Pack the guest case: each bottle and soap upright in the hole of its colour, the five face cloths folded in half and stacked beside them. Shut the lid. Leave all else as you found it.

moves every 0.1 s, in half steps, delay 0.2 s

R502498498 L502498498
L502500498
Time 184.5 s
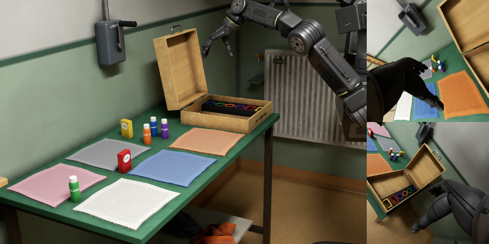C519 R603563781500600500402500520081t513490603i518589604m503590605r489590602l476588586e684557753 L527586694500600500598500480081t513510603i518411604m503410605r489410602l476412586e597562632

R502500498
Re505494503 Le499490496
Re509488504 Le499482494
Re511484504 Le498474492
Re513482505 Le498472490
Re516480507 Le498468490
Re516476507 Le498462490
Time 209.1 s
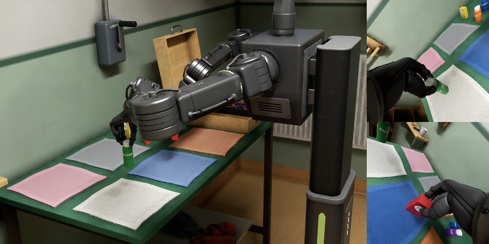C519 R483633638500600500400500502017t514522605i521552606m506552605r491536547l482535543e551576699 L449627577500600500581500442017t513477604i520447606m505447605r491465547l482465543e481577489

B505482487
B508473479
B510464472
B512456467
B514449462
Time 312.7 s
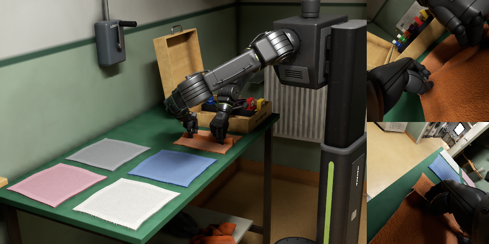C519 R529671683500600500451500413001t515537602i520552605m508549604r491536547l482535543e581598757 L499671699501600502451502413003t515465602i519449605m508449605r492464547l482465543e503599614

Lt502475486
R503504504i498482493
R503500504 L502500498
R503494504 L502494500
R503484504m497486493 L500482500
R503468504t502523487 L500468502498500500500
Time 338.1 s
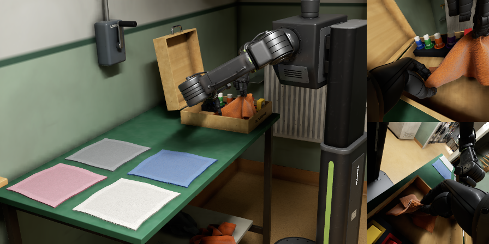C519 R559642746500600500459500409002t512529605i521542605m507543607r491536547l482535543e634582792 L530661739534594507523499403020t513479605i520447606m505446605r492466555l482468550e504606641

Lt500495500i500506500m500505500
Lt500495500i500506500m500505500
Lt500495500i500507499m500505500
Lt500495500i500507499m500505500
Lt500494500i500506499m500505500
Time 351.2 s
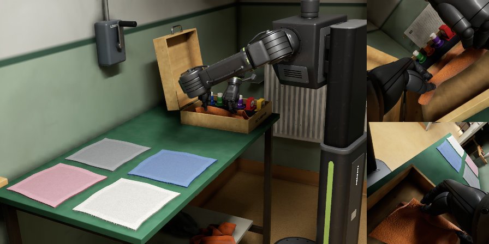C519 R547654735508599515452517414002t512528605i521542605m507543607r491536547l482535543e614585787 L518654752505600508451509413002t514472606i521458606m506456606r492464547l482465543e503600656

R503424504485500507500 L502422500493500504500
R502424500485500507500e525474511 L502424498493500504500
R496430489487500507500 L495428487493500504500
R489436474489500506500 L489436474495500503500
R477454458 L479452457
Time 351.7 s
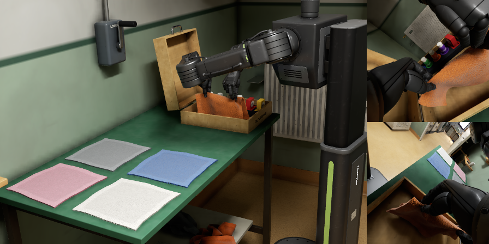C519 R547639735502600505451505413002t512529605i521542605m507543607r491536547l482535543e620580790 L518639752501600503451503413002t514472606i521458606m506456606r492464547l482465543e501591657

R471470445495500503500 L471470445
R465482436 L465482436498500500500
R464488432 L464490434e486488442
R464492432 L464492432
R466494433e435492470 L464494432
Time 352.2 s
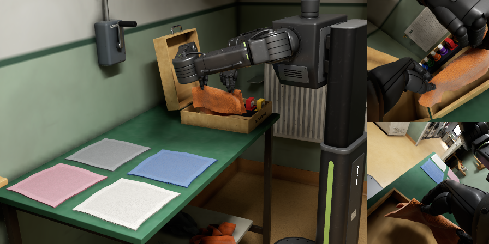C519 R541631724500600500451500413002t512529605i521542605m507543607r491536547l482535543e611579787 L512631741500600501451501413002t514472606i521458606m506456606r492464547l482465543e497588648

R466496433 L466494433
R467500435 L467500435
R470518441 L472518442
R478536453 L476538454
R489554476 L489554476
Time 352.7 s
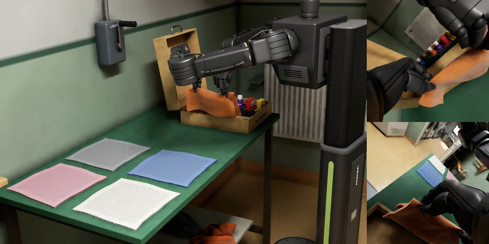C519 R533631711500600500451500413002t512529605i521542605m507543607r491536547l482535543e599578780 L504631728500600501451501413002t514472606i521458606m506456606r492464547l482465543e496587635

R502562498 L502562498496500501500
R516558521498500502500 L515556522495500503500
R527546542496500503500 L527546542493500505500
R533532555495500503500 L535530554493500505500
R539520562495500503500e562512533 L539520562491500506500e507504574
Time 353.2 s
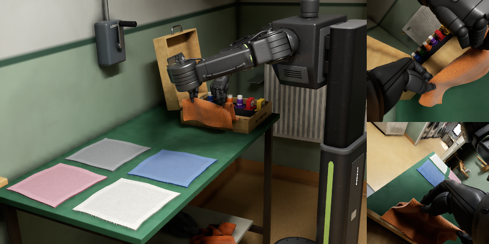C519 R533642711499600499451499413002t512529605i521542605m507543607r491536547l482535543e599585780 L504642728499600498451498413002t514472606i521458606m506456606r492464547l482465543e497592636

R539514564495500503500e566508532 L540514566491500506500e508500580
R540514566495500503500e567508529 L540512566491500506500m499507496e513498583
R539516564495500503500e568514525 L540514566489500508500
R539516562495500503500e563512520 L539516564489500508500
R533516555 L536516556489500506500
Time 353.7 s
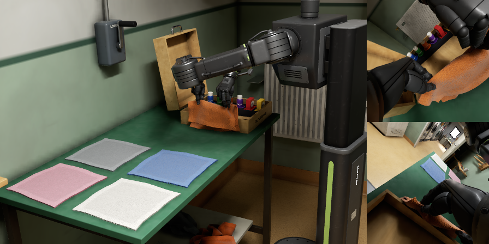C519 R540646722497600495451495413002t512529605i521542605m507543607r491536547l482535543e612587786 L510646739496600492451491413002t514472606i521458606m506457606r492464547l482465543e499592652

R529514545 L530512547493500505500
R521510533498500500500 L521510533495500505500
R514508520 L514506520
R508504511 L508502509498500502500
hold
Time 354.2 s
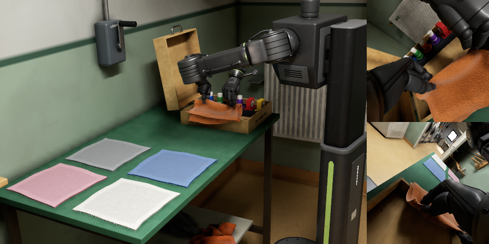C519 R546649733496600493451492413002t512529605i521542605m507543607r491536547l482535543e622589788 L516649750492599485451483414002t514472606i521458605m505457606r492464547l482465543e503592664

hold
hold
hold
hold
hold
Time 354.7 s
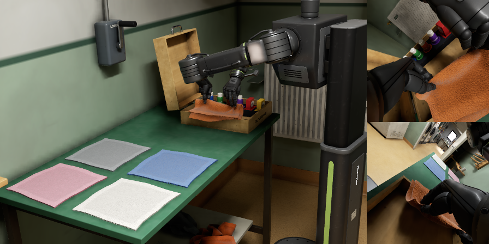C519 R546649734496600493451492413002t512529605i521542605m507543607r491536547l482535543e622589788 L517649751491598485452483414002t514472606i521458605m505457606r492464547l482465543e504592665

hold
hold
hold
hold
hold
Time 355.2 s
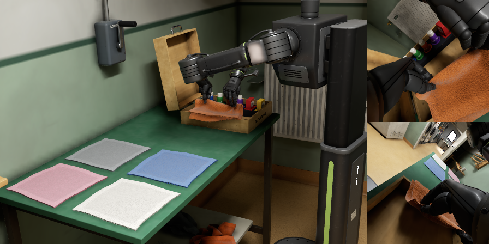C519 R546649734496600493451492413002t512529605i521542605m507543607r491536547l482535543e622589788 L517649751491598485452483414002t514472606i521458605m505457606r492464547l482465543e504592665

R502500500 L502500500
R502502502 L502504502
R505508503 L505508505498500500500
R507512507 L508512509
R509518513 L511516512496500503500
R511522516 L511522516496500503500
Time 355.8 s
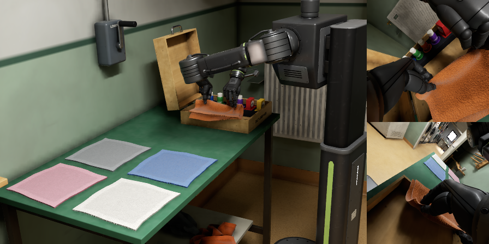C519 R547651735496600493451492413002t512529605i521542605m507543607r491536547l482535543e623590788 L518651752491598484452482414002t514472606i521458605m505457606r492464547l482465543e504593666

R512526518 L514524518495500503500
R514526520 L514526520495500503500
R514526520 L514526520495500505500
R514526520 L512526520495500505500
R514526520 L515524522
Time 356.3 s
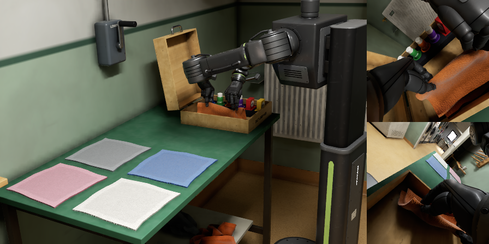C519 R549656738496600492451491413002t512529605i521542605m507543607r491536547l482535543e626592788 L520656755489598481452478415002t514472606i521458605m505457606r492464547l482465543e508595672

R514524520502500500500 L515524522496500503500
R515524522 L515524522496500503500
R515522522 L515522522496500503500
R515522524504500499500 L517522523496500503500
R515520524 L517520523
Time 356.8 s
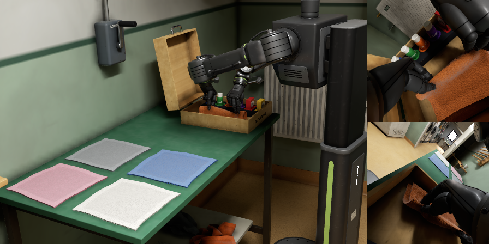C519 R552661743496600493451492413002t512529605i521542605m507543607r491536547l482535543e629595788 L522661760487597477452474416002t514472606i521458605m505457606r492464547l482465543e513597679

R515520524504500497500 L515520525496500503500
R515518524504500497500e504498501 L515518524496500503500
R514516520505500497500 L515516522496500503500
R511512516 L513512516496500503500
R509508513 L511506512
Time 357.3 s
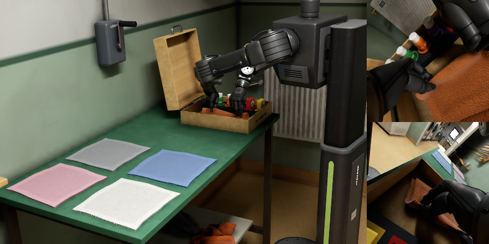C519 R555665748497600495451495413002t512529605i521542605m507543607r491536547l482535543e632595788 L525665766486596475453471417002t514472606i521458605m505457606r492464547l482465543e521598687

L507504507
R503502504502500500500
L502500500
hold
R502500498
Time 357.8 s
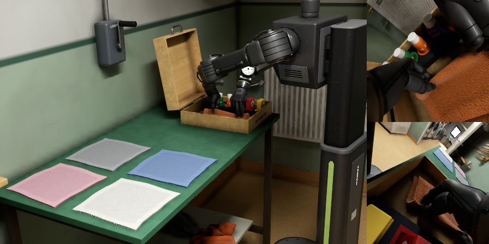C519 R556666751498600497451496413002t512529605i521542605m507543607r491536547l482535543e632595789 L527667768485595474453470417002t514472606i521458605m505457606r492464547l482465543e524598690

hold
hold
hold
hold
L499498494
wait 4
R502500498504500497500t502515495i497493497m497492496r500500501
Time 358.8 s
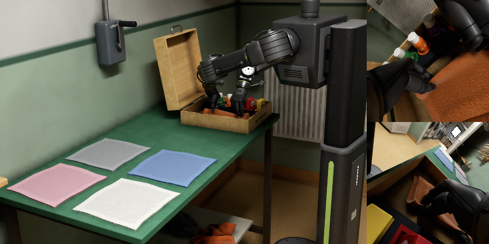C519 R556666751498600497451496413002t512529605i521542605m507543607r491536547l482535543e632595789 L526667768485595474453470417002t514472606i521458605m505457606r492464547l482465543e524598689

R502498498505500497500t501506498i499502500m498501498r501498502l501498502
R502498498507500495500t501496499i501512500m499512499r500499505l500499504
R502496498509500494500t501492499i501515500m500515499r500499507l500499504
R504496497509500496500t501490499i499514499m500513499l500499503
R504496497509500496500t501494500m500509499l500500501
R504496497509500496500i499502500m500502500r500500502l500500501
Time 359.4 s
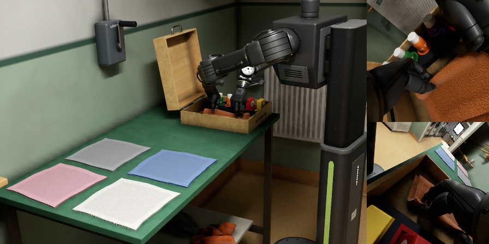C519 R556666751501600501451501413018t512524604i521554606m506555606r492534553l482534547e631593789 L526667768485595474453470417002t514472606i521458605m505457606r492464547l482465543e524598689

R502496500509500494500l501500501
R502496498509500494500
R502496498507500496500m500499500l500500501
R502496498505500497500i499499500m500499500l500500502
R502498498
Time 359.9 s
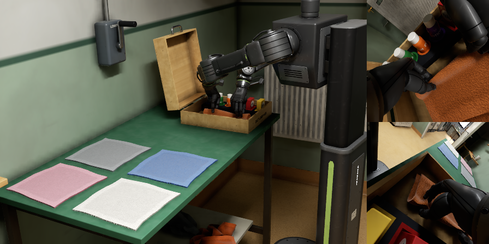C519 R557666751504600508451509413026t513520604i520558605m505559605r492534555l482533548e629591789 L526667768485595474453470417002t514472606i521458605m505457606r492464547l482465543e524598689

Rm500499500
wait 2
R501498496
R503498495
R507496495
R509496492
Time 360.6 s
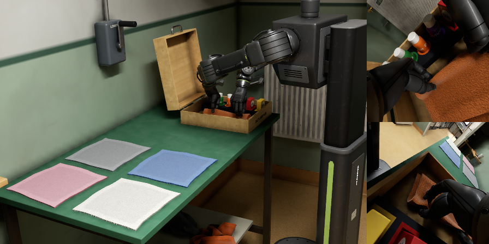C519 R557666751505599509451510413025t513520604i520557605m505558605r492534555l482533550e629591789 L526667768485595474453470417002t514472606i521458605m505457606r492464547l482465543e524598689

R511494492i500501500
R511494492
R511494492
R511494492
R511494492
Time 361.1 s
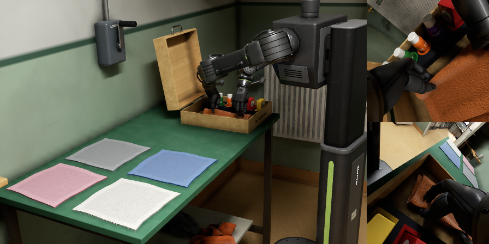C519 R559665750505599509451511413025t513520604i520558605m505558605r492534555l482533550e631591790 L526667768485595474453470417002t514472606i521458605m505457606r492464547l482465543e524598689

R511494492
R511494492
R509494492
hold
hold
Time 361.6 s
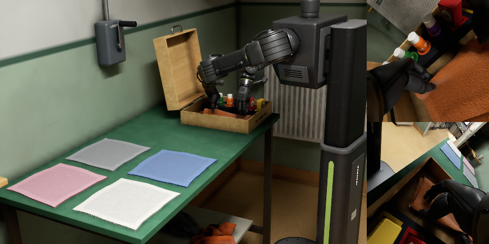C519 R561664749505599509451511413025t513520604i520558605m505558605r492534555l482533550e632590790 L526667768485595474453470417002t514472606i521458605m505457606r492464547l482465543e524598689

hold
hold
L501496496502500500500t500484495i498507497m499505497r500500501l500500501
R499496496 L501494496505500497500t499493497i500498500m500497499r500501503l500500502
R499492496498500500500 L499492494507500496500t499504499i500488501m500488500r500502507l501502506
R499488496 L499494494509500496500t498507499i499485500m500486500r500501504l500501504
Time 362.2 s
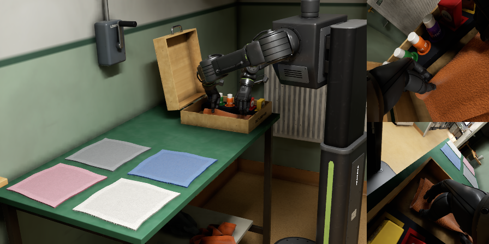C519 R562663749505599509451510413025t513520604i520558605m505558605r492534555l482533550e633590790 L527666768486596475453471417004t514472605i521456606m505455605r492465549l482465544e523599689

R499484496496500503500 L499494494509500496500t499509500i499485500m500488500
R497480496496500503500 L499494494509500494500t499506500i499492499m500494500r500500502l500500501
R497478496495500503500 L499494494507500495500l500500501
R497476495495500503500 L499494496507500495500i500501500
R495478495495500503500 L499494494509500494500m500501500r500500502l500500501
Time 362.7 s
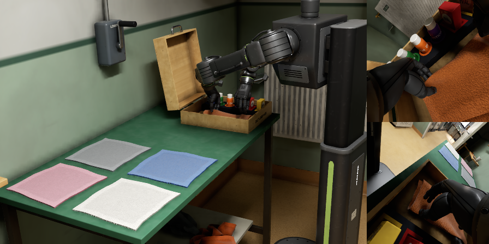C519 R561660748504600506451507413025t513520604i520558605m505558605r492534555l482533550e634589790 L526665767489598481452478415026t512480605i520441605m505441605r492466554l482466548e520600685

R495478495495500503500 L499494494509500496500
R495478497495500503500 L501490494507500496500e487498488
R497478496495500503500e503490504 L501486494507500496500l501501501e488494490
R497480496495500503500 L498478492509500494500
R499482496 L498470492513500493500
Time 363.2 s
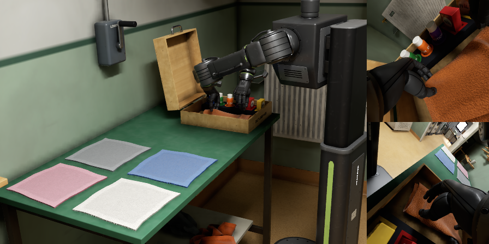C519 R560656748501600502451502413025t513520604i520558605m505558605r492534555l482533550e635588791 L526664767492599486451484414025t512480605i520442606m505442605r492466555l482467549e517600682

R499488496496500503500 L496470493511500494500
R499490496 L498476492509500494500
hold
hold
hold
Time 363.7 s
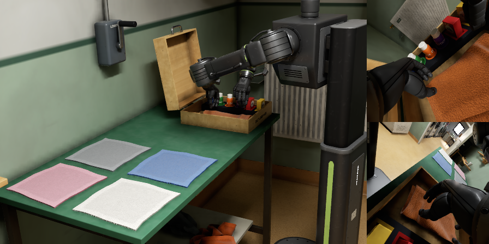C519 R560654748500600500451500413025t513520604i520558605m505558605r492534555l482533550e636587791 L526659766496600493451491413025t512480605i520442606m505442605r492466555l482467550e514599678

hold
L499498494
L494500491498500500500
L489502486496500503500
L484502481495500503500
L478504472495500503500
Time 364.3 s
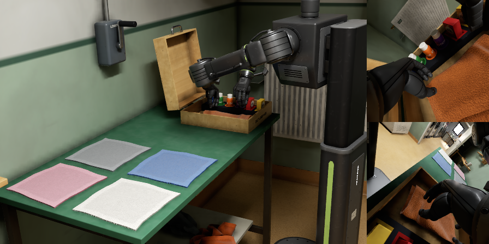C519 R560654748500600500451500413025t513520604i520558605m505558605r492534555l482533550e636587791 L525659766496600492451491413025t512480605i520442606m505442605r492466555l482467550e513599677

L473506465493500505500
L468506462491500506500
L466506462491500506500
L468510462491500506500
L471516465491500504500
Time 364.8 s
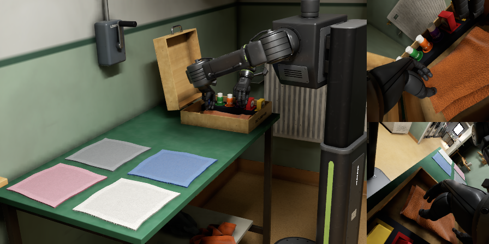C519 R560654748500600500451500413025t513520604i520558605m505558605r492534555l482533550e636587791 L518661758492599486451484414025t512480605i520442606m505442605r492466555l482467550e511599673

L478522474493500504500
L489524484
L494522491
L499516496
hold
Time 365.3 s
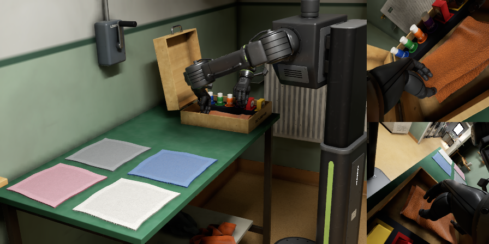C519 R560654748500600500451500413025t513520604i520558605m505558605r492534555l482533550e636587791 L515665754490598482452480415025t512480605i520442606m505442605r492466555l482467550e510600672

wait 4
L502500498
hold
L501502496
hold
hold
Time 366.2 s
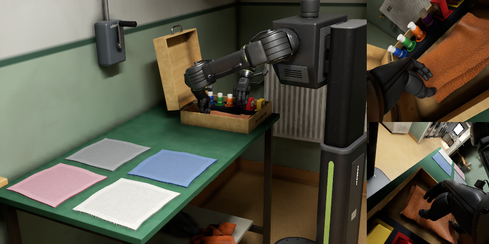C519 R560654748500600500451500413025t513520604i520558605m505558605r492534555l482533550e636587791 L515667755490598482452479415025t512480605i520442606m505442605r492466555l482467550e510601672

L501500496
L500502492
L502502487
L501502485
L501500485
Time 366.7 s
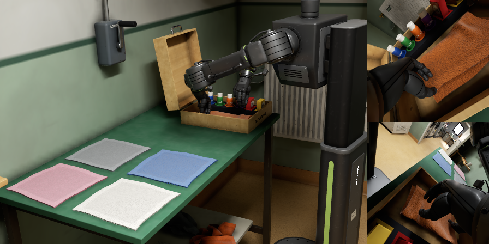C519 R560654748500600500451500413025t513520604i520558605m505558605r492534555l482533550e636587791 L515667754490598482452479415025t512480605i520442606m505442605r492466555l482467550e510601671

L501500485
L501500485
L503500485
L503500485i499500499
L501500485
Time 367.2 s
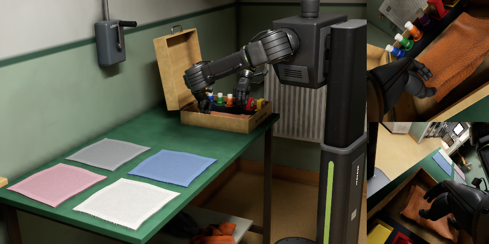C519 R560654748500600500451500413025t513520604i520558605m505558605r492534555l482533550e636587791 L515667751490598482452479415025t512480605i520442606m505442605r492466555l482467550e509601669

L502498487i499499499
Lm500499500
hold
Li501500501
hold
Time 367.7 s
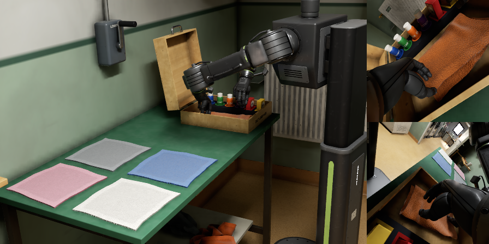C519 R560654748500600500451500413025t513520604i520558605m505558605r492534555l482533550e636587791 L515667749490598482452479415026t512480605i520441605m505442605r492466555l482467550e508601667

hold
Li500501500
hold
L502500498
hold
L501502496t500499500
hold
L500502498
L500502500
L500500502
L501500504
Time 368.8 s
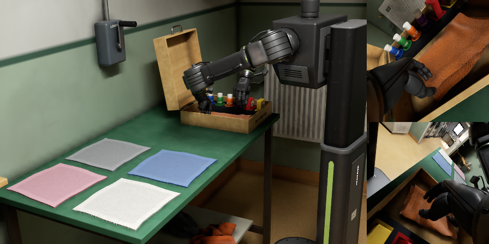C519 R560654748500600500451500413025t513520604i520558605m505558605r492534555l482533550e636587791 L515668750490598482452479415024t512479605i520442605m505442605r492466555l482467550e508601667

L500500508
L500500510
L500500512
L500500512
L502498512
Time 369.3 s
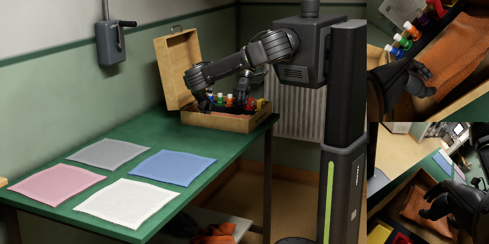C519 R560654748500600500451500413025t513520604i520558605m505558605r492534555l482533550e636587791 L515668751490598482452479415024t512479605i520443605m505442605r492466555l482467550e509601669

L502500512
L500500510i500498500m501499501
L500500508
hold
hold
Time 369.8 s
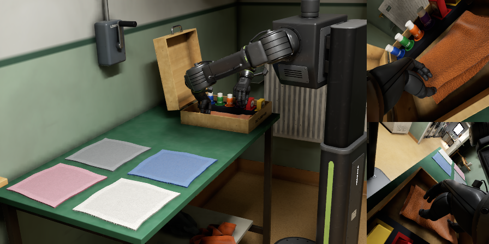C519 R560654748500600500451500413025t513520604i520558605m505558605r492534555l482533550e636587791 L515668754490598482452479415024t512479605i520443605m506443605r492466555l482467550e511601672

Lm500498501
Li500498501
Lm499498501
hold
Lm499498500
hold
R499496496 L500496500i501498500m500498500
R498490492m500501500 L502488498
R496480480t500499500i500501500m500502500 L502472498t500501500i501497500
R492470469m500501500 L502454498i500498500
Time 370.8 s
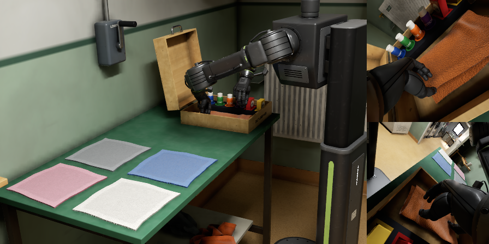C519 R559653747500600500451500413025t513520604i520558605m505558605r492534555l482533550e636587791 L515667755490598482452479415025t512479605i520442605m505441605r492466555l482467550e511601672

R484468448t500497500i500503500m500504500 L498432492t500502500m500499500
R472474430t500499500i501500500m500501500 L497414484502500500500t500501500i499501500m500501500
R465482417t500495500i500505500m500505500 L491418465505500497500t500504500i500498500m500497500
R460490410m500504500e424502487 L487434445509500494500
R469494425 L487458445
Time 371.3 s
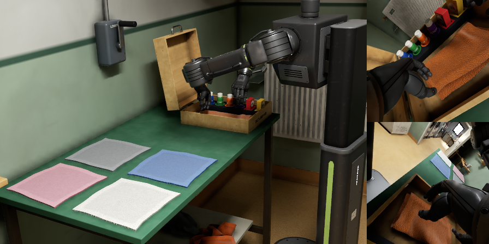C519 R555648736500600500451500413033t513517604i520562606m505562605r492534555l482533550e629586790 L514653752490598484452481414030t512482605i520439606m505439606r492466555l482467550e506596668

R482496453 L492478461i500499500
hold
hold
L504500499500500500500
hold
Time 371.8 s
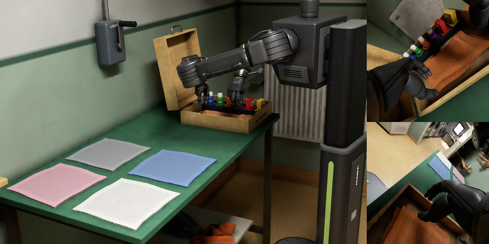C519 R551647728500600500451500413038t513514604i520565605m505565605r492534555l482533550e621586789 L513649746492599486451484414034t512484605i520438606m505437606r492466555l482467550e502595659

hold
R487498468t500497500i500503500m500502500 L494494471504500497500t500503500i500497500m500498500
R474498440t500498500i500502500 L487490445509500494500t500502500i500498500
R463496416t500495500i500505500m500505500 L481488424511500494500t500506500i500495500m500495500e479500414
R459498406t500498500i500502500m500502500 L479490414513500493500t500502500i500499500m500498500e481498404
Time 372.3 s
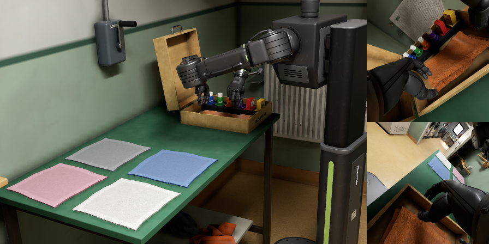C519 R549647723500600500451500413042t513512604i520567605m505566605r492534555l482533550e617587788 L512649741494599489451487414037t512486605i520436606m505436606r492466555l482467550e501595655

R458500402t500494500i500505500m500505500 L478492411511500494500t500506500i500494500m500494500e484492401
R460502402t500498500i500502500m500502500 L479494406509500494500t501501500i500498500m500499500e492496398
R460502402498500502500t500494500i500505500m500506500 L478498400507500495500t501506500i500493500m500494500e498496396
R460504402t500498500i500502500m500502500 L475502395507500495500t500502500i500498500m500498500e505494391
R460506400t500494500i500506500m500506500 L474506391507500495500t500507500i500493500m500493500e509490394
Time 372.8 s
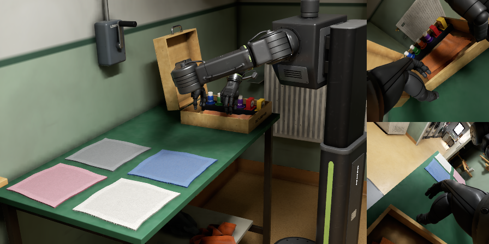C519 R541648705500600500451500413051t512508605i520571606m505571605r492534555l482533550e600589779 L507647725497600496451496413047t513490605i520431606m505431606r492466555l482467550e498594634

R460506402498500502500t500497500i500502500m500502500 L473506393t500503500i500498500m500498500
R466504413t500495500i500505500m500505500 L477506405505500497500t500507500i500494500m500494500
R474502430 L482506420t500503500i500497500m500497500
R482502451 L489504443t500504500i500496500m500496500
R489502467 L495502462502502498500
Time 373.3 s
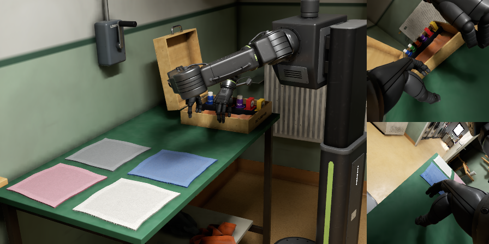C519 R532649685500600500451500413065t512501605i520578606m506578605r492534555l482533550e586593766 L502649703500600501451501413062t513498605i520423606m505423606r492466555l482467550e501591613

R495500483e487498486
R498498492498500500500 L500500492
R502498498
hold
hold
